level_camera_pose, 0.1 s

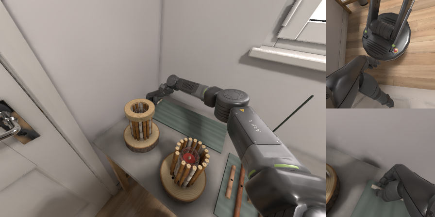R -51 467 539, -20 93 -32, -85 0 53, 0, tips 15 35 125, 16 57 127, 6 44 74, -10 40 66, -21 39 60. L -298 634 -64, -48 88 -4, -88 -48 2, 96, tips 15 12 123, 21 -106 124, 4 -106 125, -13 -107 122, -28 -104 102. Base. Head -24 32. Camera 1273, 4 65 76, 100 -7 0
R487617385480593468415500553000t500500500i500500500m500500500r500500500l500500500 L425658234452588496412452502096t500500500i500500500m500500500r500500500l500500500 B500500500 E500500

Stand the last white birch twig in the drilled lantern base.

Rt500503498i500496498m500500497r500501498l500500498
